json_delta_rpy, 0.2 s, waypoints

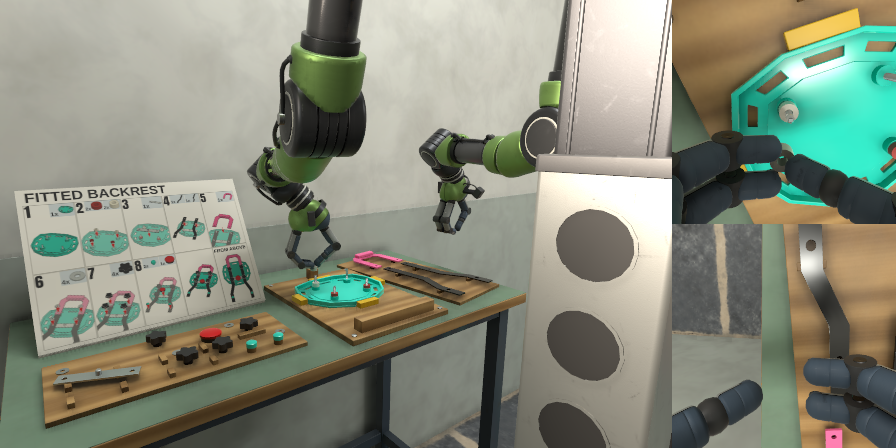R 447 -380 116, 1 -5 -100, -14 99 -5, 24, tips 0 -21 129, 12 20 131, -12 20 131. L 499 23 77, -4 -8 -100, -38 -92 9, 1, tips 0 9 129, 12 -10 131, -12 -8 130. Base. Camera -286 511 355, 80 -56 -19, -57 -82 0

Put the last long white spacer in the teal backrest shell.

{"right": {"position": {"x": 0.5, "y": -0.3, "z": -0.3}, "thumb": {"thumb_x": 0.0, "thumb_y": -0.1, "thumb_z": -0.1}, "index": {"index_x": 0.0, "index_y": 0.4, "index_z": 0.3}, "middle": {"middle_x": 0.0, "middle_y": 0.4, "middle_z": 0.3}}, "left": {"position": {"x": 9.4, "y": -75.8, "z": -0.5}, "rotation": {"roll": -0.9, "pitch": 0.0, "yaw": 2.5}, "grip": 0.00, "thumb": {"thumb_x": 0.0, "thumb_y": -2.0, "thumb_z": -1.1}, "index": {"index_x": 0.0, "index_y": 2.4, "index_z": -1.4}, "middle": {"middle_x": 0.0, "middle_y": 0.6, "middle_z": -0.7}}, "base": {"forward": 0.0, "left": 0.1, "turn_left": 0.0}}
